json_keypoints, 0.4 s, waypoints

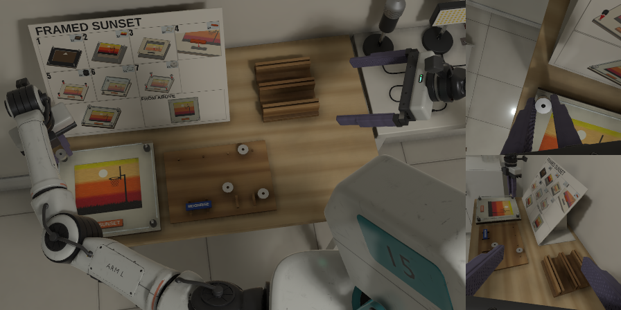R 531 -1 1066, 19 82 -54, 98 -22 0, 128. L 453 643 846, 0 0 -100, 59 -81 0, 25. Base. Camera -64 210 2131, 38 2 -92, 5 -100 0
{"right": {"points": [508.3, -99.4, 1131.2, 458.7, 15.1, 1065.9, 602.6, -17.6, 1066.1]}, "left": {"points": [452.7, 642.4, 965.7, 466.0, 624.6, 845.7, 439.4, 660.7, 845.8]}, "base": [0.0, 0.0, 0.000]}

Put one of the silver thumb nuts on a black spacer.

{"right": {"points": [509.3, -100.2, 1130.9, 459.2, 14.5, 1066.2, 603.1, -18.1, 1065.4]}, "left": {"points": [452.5, 642.5, 965.4, 447.4, 623.0, 845.4, 458.1, 662.4, 845.5]}, "base": [0.2, 0.1, 0.000]}
